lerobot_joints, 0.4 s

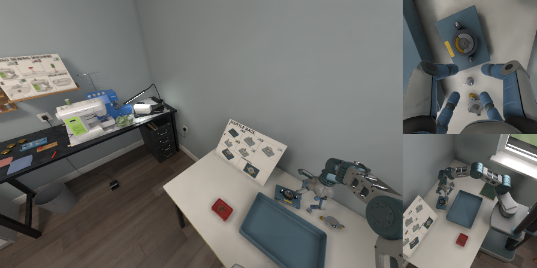R joints 46 -63 54 66 0 59 69, 654 30 844, 1 1 -100, 63 -78 0, 68, tips 0 -44 158, 43 0 158, 0 43 157, -44 0 157. Torso joints 581. Base. Camera 4 221 1565, 58 53 -62, 67 -74 0
{"j1.pos": 45.6, "j2.pos": -62.7, "j3.pos": 53.7, "j4.pos": 66.5, "j5.pos": -0.3, "j6.pos": 59.3, "j7.pos": 68.5, "grip.pos": 42, "thumb_x.pos": 0.0, "thumb_y.pos": -43.5, "thumb_z.pos": 157.5, "index_x.pos": 43.5, "index_y.pos": 0.0, "index_z.pos": 157.7, "middle_x.pos": 0.0, "middle_y.pos": 43.3, "middle_z.pos": 157.2, "ring_x.pos": -43.5, "ring_y.pos": 0.0, "ring_z.pos": 157.4, "t1.pos": 580.5, "forward.pos": 0.0, "left.pos": 0.0, "turn_left.pos": 0.0}

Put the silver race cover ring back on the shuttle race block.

{"j1.pos": 50.6, "j2.pos": -58.4, "j3.pos": 54.7, "j4.pos": 67.2, "j5.pos": -0.5, "j6.pos": 57.8, "j7.pos": 47.4, "grip.pos": 43, "thumb_x.pos": 0.0, "thumb_y.pos": -43.8, "thumb_z.pos": 157.6, "index_x.pos": 43.7, "index_y.pos": 0.0, "index_z.pos": 157.6, "middle_x.pos": 0.0, "middle_y.pos": 43.5, "middle_z.pos": 157.1, "ring_x.pos": -43.7, "ring_y.pos": 0.0, "ring_z.pos": 157.3, "t1.pos": 580.4, "forward.pos": 0.0, "left.pos": 0.0, "turn_left.pos": 0.0}
